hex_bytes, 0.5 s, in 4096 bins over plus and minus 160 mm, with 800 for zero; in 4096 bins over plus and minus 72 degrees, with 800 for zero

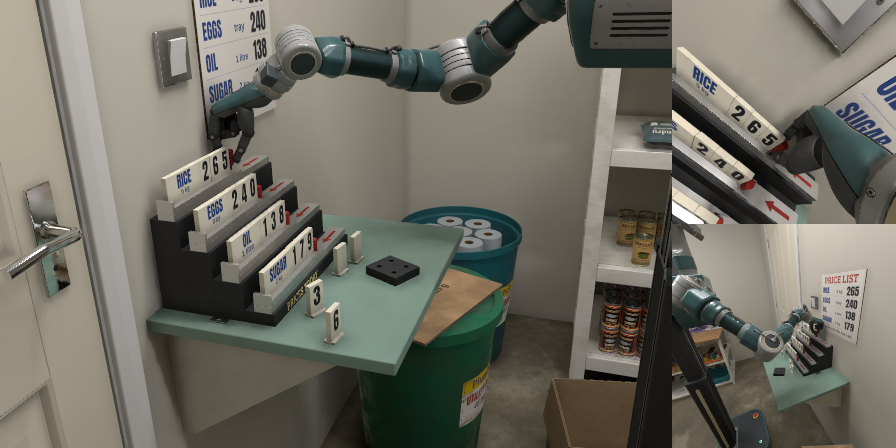R -203 321 1153, -15 99 3, -97 -15 19, 2, tips 15 35 124, 16 60 125, 7 45 62, -10 43 56, -22 42 51. Base. Camera 1331, -1 37 93, 100 4 0

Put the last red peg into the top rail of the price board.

7F17FB7F67EF80A801FFF8058427E08057C67EE800800800800800800800800800800800800
